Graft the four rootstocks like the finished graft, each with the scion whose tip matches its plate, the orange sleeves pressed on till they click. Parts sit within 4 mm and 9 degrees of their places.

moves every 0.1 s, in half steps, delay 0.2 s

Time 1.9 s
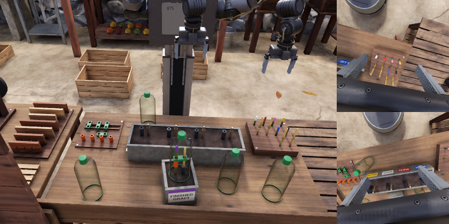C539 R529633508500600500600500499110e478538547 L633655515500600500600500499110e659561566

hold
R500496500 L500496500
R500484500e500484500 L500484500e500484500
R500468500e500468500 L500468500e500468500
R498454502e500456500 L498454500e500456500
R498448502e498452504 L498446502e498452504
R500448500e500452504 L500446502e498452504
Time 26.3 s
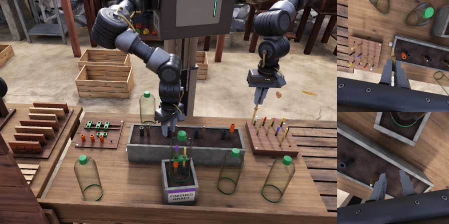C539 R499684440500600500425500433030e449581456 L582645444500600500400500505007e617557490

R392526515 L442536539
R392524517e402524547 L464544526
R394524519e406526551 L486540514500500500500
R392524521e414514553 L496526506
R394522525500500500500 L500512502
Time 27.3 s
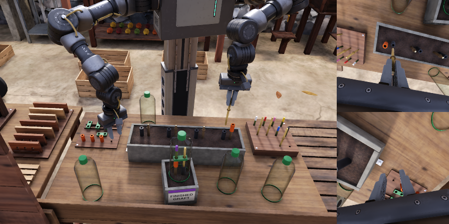C539 R443697451500600500425500433030e404589482 L566655453500600501400500506007e611562488

R402520547e445508574
R404520549
R408522551
R418526551
R438528541
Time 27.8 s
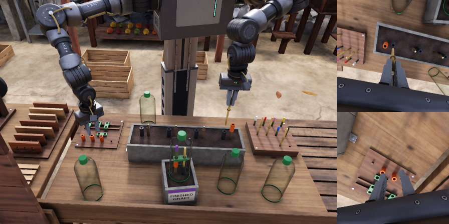C539 R416702462500600500425500433030e390590500 L566655453500600501400500506007e611562488

R456530534
R474524520
R490520508
R498510502
hold
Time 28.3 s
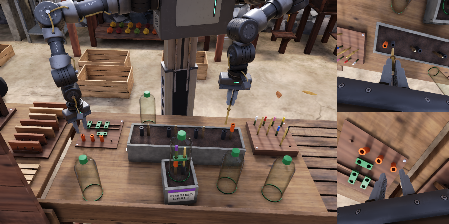C539 R403709471500600500425500433030e388591505 L566655453500600501400500506007e611562488

hold
R502500500
hold
R500504500 L500506498
R500512498 L500516496
R502524498 L500524494
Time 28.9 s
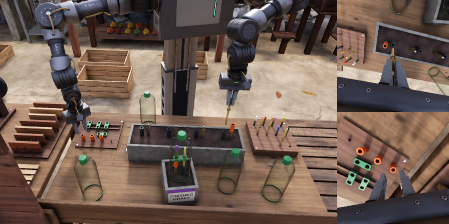C539 R403710471500600500425500433030e388592505 L566655453500600501400500506007e610562488

R502534498500500498500 L500528494
R500540498 L500528494
R500540498 L500526498
R502534500 L500530500
R500524502 L500538500
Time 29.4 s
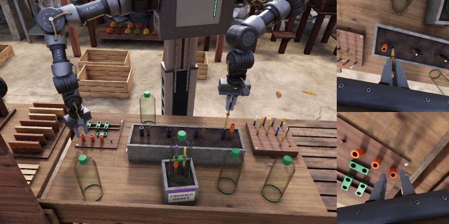C539 R403718470501600500425501433030e391596500 L566662451500600501400500506007e609567487

R500512502 L500542500
R500504500 L500542502
L502534502
L502524500
L500514500
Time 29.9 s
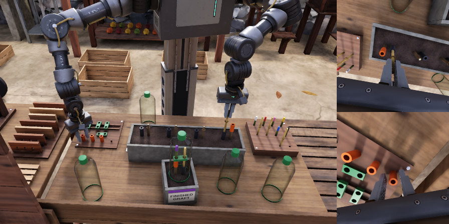C539 R403723470501600500425501433030e392599499 L566672452500600501400500506007e608575486

hold
hold
R500500500500500500470 L502500500500500500514
hold
hold
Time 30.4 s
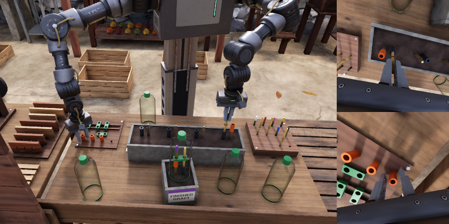C539 R403723470501600500425501433030e392599499 L566674452500600501400500506007e608576485

hold
hold
hold
hold
hold
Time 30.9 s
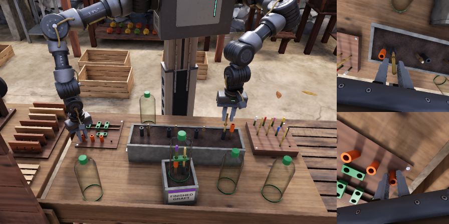C539 R403723470501600500425501433016e393599499 L566675452500600501400500506021e608576486

R502498500 L500498500
R502488500 L500490500
R500472500 L500476502
R500450500 L500454502
R504432500 L500438502
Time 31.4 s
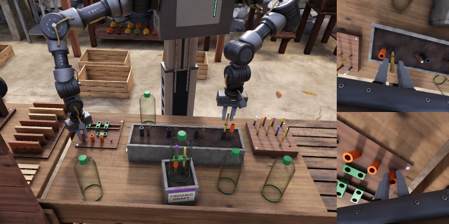C539 R403720470501600500425500433016e391597500 L566672451500600501400500506021e608574486

R514428492500502500500 L504430502
R528436482500504500500 L508436504
R554448466500508500500 L522454506
R576460455502510500500 L536476508
R592470451502514502500 L558500515e554488512
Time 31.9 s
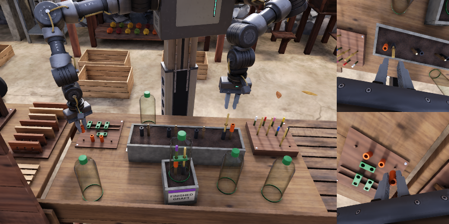C539 R409704466501600499423500436016e388590504 L567657453500600500400500506021e612564488

R598476451500516502500 L578520521e568500515
R604480455500518500500 L590532527e582512519
R606482461500518500500 L594540529e580520521
R606482465500516500500 L596544529
R606482467500516500500 L596544529
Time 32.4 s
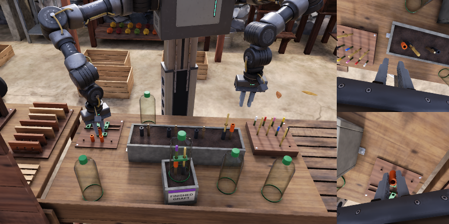C539 R435698455500600500415500448016e399592488 L587662458500600501400500506021e630565492

R608482471500516500500 L596542529
R608480473500518500500 L596544531
R610478479500518500500 L598542529
R608478483500518500500 L596542529
R610476487500516500500 L594546529e564522543
